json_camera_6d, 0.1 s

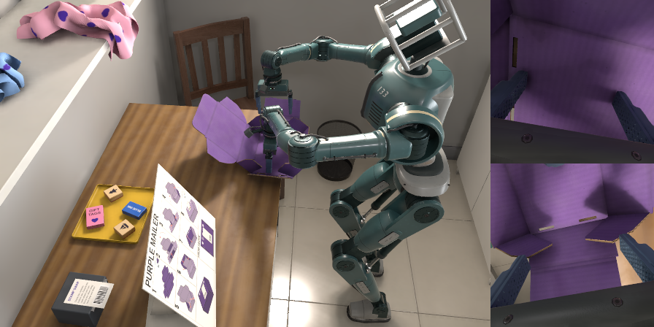R 115 -206 1806, 10 81 58, -98 -3 22, 109. L 96 -15 1746, 1 73 68, 17 -67 72, 104. Base. Camera 2009, -2 -73 -68
{"right": {"position": [0.115, -0.206, 1.806], "rotation": [-0.194, 0.587, -0.786, -0.976, -0.032, 0.217], "gripper": 0.109}, "left": {"position": [0.096, -0.015, 1.746], "rotation": [-0.986, -0.104, 0.130, 0.166, -0.672, 0.722], "gripper": 0.104}, "base": [0.000, 0.000, 0.000]}

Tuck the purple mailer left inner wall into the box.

{"right": {"position": [0.118, -0.193, 1.817], "rotation": [-0.186, 0.588, -0.787, -0.977, -0.027, 0.210], "gripper": 0.109}, "left": {"position": [0.099, -0.003, 1.756], "rotation": [-0.984, -0.104, 0.146, 0.177, -0.672, 0.719], "gripper": 0.104}, "base": [0.000, 0.000, 0.000]}
